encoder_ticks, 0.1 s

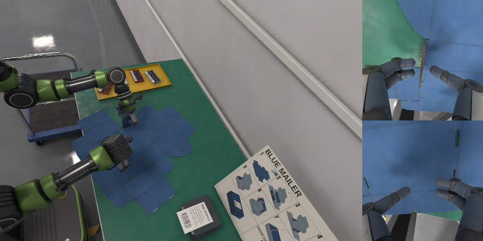R joints -13 1 100 41 -97 87, 467 -58 44, 13 5 -99, 34 -94 0, 46, tips 0 -32 130, 12 31 131, -12 31 131. L joints -2 11 89 37 -84 113, 561 141 46, 0 0 -100, 34 -94 0, 26, tips 0 22 130, 12 -21 130, -12 -21 131. Torso joints 646. Base. Camera 403 -536 913, 36 53 -76, 91 -38 16
1903,2064,3187,2515,940,3036,46,0,-32,130,12,31,131,-12,31,131,2029,2178,3055,2468,1091,3333,26,0,22,130,12,-21,130,-12,-21,131,646,0,0,2048

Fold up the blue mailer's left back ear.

1903,2064,3187,2515,941,3036,46,0,-32,130,12,31,131,-12,31,131,2030,2177,3051,2469,1096,3329,17,0,17,130,12,-16,130,-12,-16,131,646,0,0,2048
